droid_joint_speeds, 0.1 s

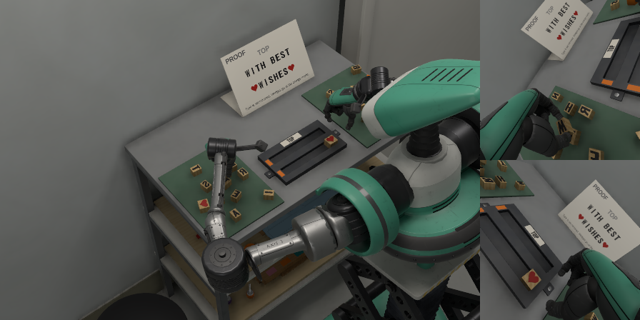R joints 41 46 -34 135 41 -91 38, 437 -121 915, -1 -1 -100, 95 32 -1, 29, tips 15 16 125, 15 77 126, 7 44 73, -10 41 63, -22 40 57. L joints 72 77 -63 118 78 -57 10, 495 247 925, 0 1 -100, -85 52 1, 12, tips 15 -29 124, 15 -66 125, 7 -45 63, -10 -43 55, -22 -42 51. Torso joints 218. Base. Camera -522 901 2315, 55 -38 -75, -61 -79 -5

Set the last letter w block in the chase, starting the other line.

[-0.17, 0.55, 0.50, -0.63, 1.59, 0.71, -2.23, 0.69, 0.000, 0.000, 0.000, 0.000, 0.000, 0.000, 0.000, 0.000, 0.000, 0.000, 0.000, 0.011, 0.000, 0.000, 0.000, 0.00, -0.57, 0.09, -0.36, 0.88, -0.38, -1.76, 1.00, 0.000, 0.000, 0.000, 0.000, 0.000, 0.000, 0.000, 0.000, 0.000, 0.000, 0.000, 0.000, 0.000, 0.000, 0.000, -0.001, 0.000, 0.000, 0.00]
